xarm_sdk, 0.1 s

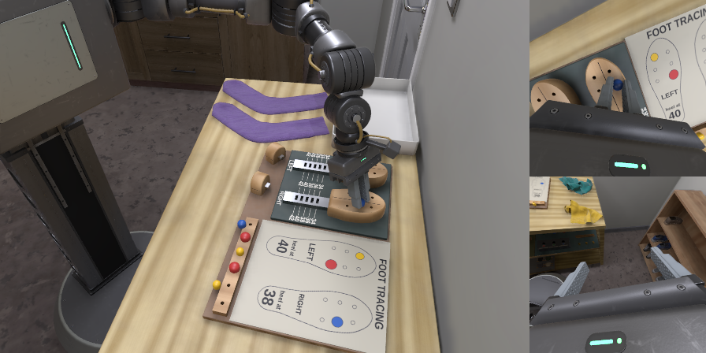R 214 -589 1177, 80 13 -58, 39 -85 34, 110. L 678 342 899, 32 -4 -95, -12 -99 0, 17. Base. Camera 929 -227 1558, -49 52 -70, 75 66 -3
right.set_servo_cartesian([214.3, -589.3, 1176.6, 149.4, -47.5, 48.1])
right.set_gripper_position(850)
left.set_servo_cartesian([677.9, 342.0, 899.0, 179.9, -19.0, -7.1])
left.set_gripper_position(130)
base.move(0.0, 0.0, 0.0)

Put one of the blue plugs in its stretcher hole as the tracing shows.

right.set_servo_cartesian([214.4, -589.6, 1176.4, 149.5, -47.5, 48.1])
left.set_servo_cartesian([677.1, 341.2, 894.0, 179.9, -19.1, -7.1])
left.set_gripper_position(2)
